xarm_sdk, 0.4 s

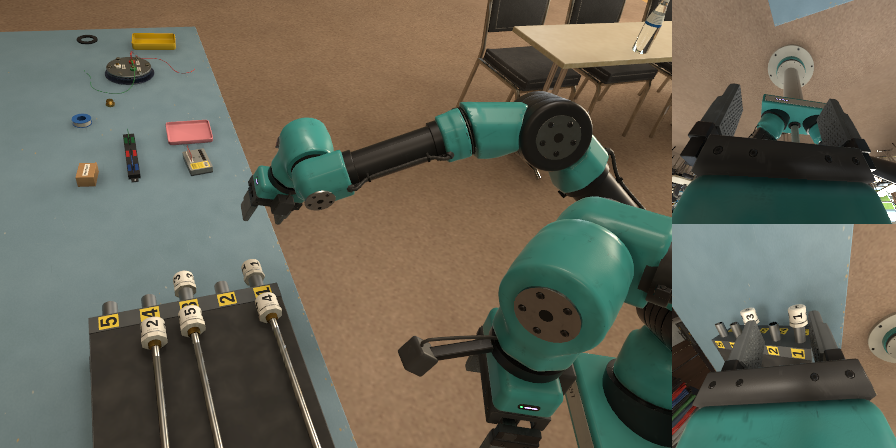R 827 -292 213, 40 -10 -91, -85 -41 -33, 56. L 500 176 409, 0 0 -100, 0 -100 0, 94. Camera 688 477 896, 0 -75 -67, -99 -10 11
right.set_servo_cartesian([827.4, -292.1, 212.6, -160.3, -14.4, -69.5])
right.set_gripper_position(508)
left.set_servo_cartesian([500.2, 175.6, 409.0, 179.9, 0.0, 0.0])
left.set_gripper_position(850)

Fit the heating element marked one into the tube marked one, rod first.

finish()
